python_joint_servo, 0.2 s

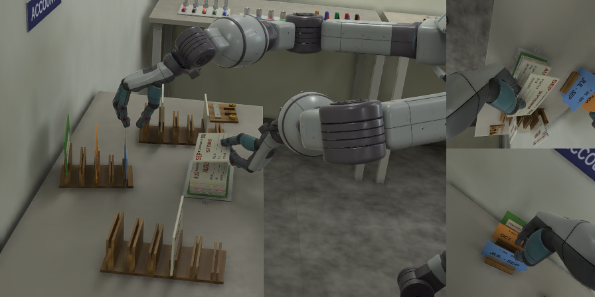R joints 111 27 -81 80 48 -60 51, 963 -29 171, 17 4 -99, 97 16 17, 15, tips 22 41 153, 33 76 155, 9 76 154. L joints 121 36 -113 122 32 -47 -103, 713 -53 108, 79 -60 -13, 12 -5 99, 0, tips 21 -48 153, 29 -67 155, 5 -67 154. Torso joints 407. Base. Camera 709 1672 907, 1 -91 -42, -100 -5 8
right.servo_j([1.935, 0.478, -1.411, 1.393, 0.830, -1.044, 0.883])
right.gripper.move(0.015)
right.move_thumb(0.022, 0.041, 0.153)
right.move_index(0.033, 0.076, 0.155)
right.move_middle(0.009, 0.076, 0.154)
left.servo_j([2.113, 0.634, -1.972, 2.127, 0.558, -0.827, -1.798])
left.gripper.move(0.000)
left.move_thumb(0.021, -0.048, 0.153)
left.move_index(0.029, -0.067, 0.155)
left.move_middle(0.005, -0.067, 0.154)
torso.move(0.407)
base.move(0.000, 0.000, 0.000)

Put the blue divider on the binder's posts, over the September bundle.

right.servo_j([1.888, 0.486, -1.422, 1.401, 0.693, -0.945, 0.948])
left.servo_j([2.116, 0.633, -1.973, 2.127, 0.562, -0.828, -1.800])
left.move_thumb(0.027, -0.085, 0.135)
left.move_index(0.029, -0.043, 0.143)
left.move_middle(0.006, -0.056, 0.148)
